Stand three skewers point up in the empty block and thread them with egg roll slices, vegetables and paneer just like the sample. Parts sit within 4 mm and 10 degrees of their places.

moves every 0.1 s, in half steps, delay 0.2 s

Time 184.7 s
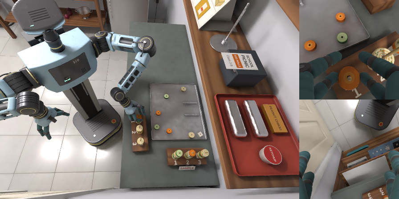C560 R401686315500600500541500591112t519434631i519566631m481566631r481434631e327639298 L505722344559577475461500408023t519521630i519481630m481476631r481524631e510647416

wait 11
Lt500503501i500497501m500501500r500498500
Lt500510501i500488502m500493501r500506501
Lt500516500i500481501m500487500r500513500
Lt500515500i500482500m500486500r500514500
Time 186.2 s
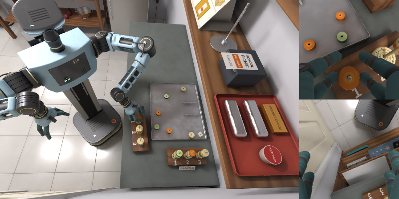C560 R401686315500600500541500591112t519434631i519566631m481566631r481434631e327639298 L505723344559577475461500408026t519523631i519480630m481476631r481525631e510648416

hold
hold
Li500498500
hold
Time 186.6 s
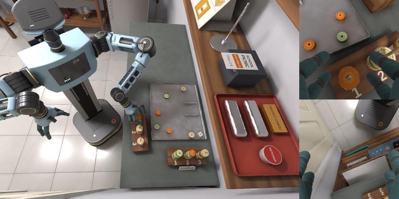C560 R401686315500600500541500591112t519434631i519566631m481566631r481434631e327639298 L505723344559577475461500408060t519538631i519462631m481462631r481538631e510648416

L500494503
L500484503
L503452500
L512418499e496462521
L529398505e499452546
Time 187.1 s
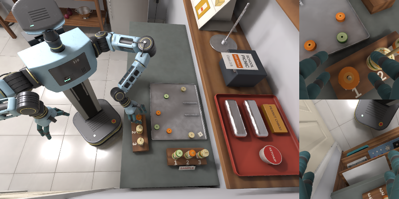C560 R401686315500600500541500591112t519434631i519566631m481566631r481434631e327639298 L505721344559577475461500408062t519539631i519461631m481461631r481539631e510648416

L549398518
L567436545500494500500
L577484572500488500500
L580528592500480500500
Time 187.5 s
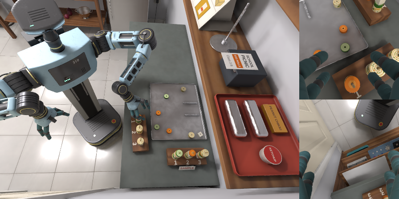C560 R401687315500600500541500591112t519434631i519566631m481566631r481434631e327639298 L511706345559577475461500408062t519539631i519461631m481461631r481539631e510641423

L579552598500476500500
L578562599500474500500
L575566596502474499500
L574568594500472497500
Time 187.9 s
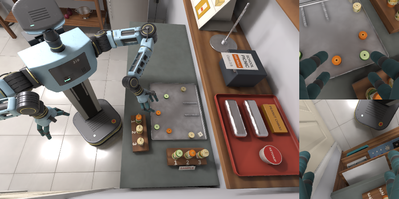C560 R401686316500600500541500591112t519434631i519566631m481566631r481434631e327639298 L524710359561577481471500404062t519539631i519461631m481461631r481539631e512644438

L572570596502472499500e495552566
L574570594500472500500e491556564
L574570594500472500500
L574570594500474497500
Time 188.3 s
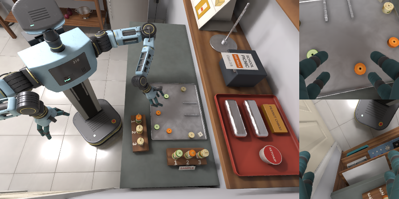C560 R401686316500600500541500591112t519434631i519566631m481566631r481434631e327639298 L537721375563577491486500401062t519539631i519461631m481461631r481539631e512652451

L571568594500476497500
L566564588502478499500
L559556578500482500500
L542538556500488500500
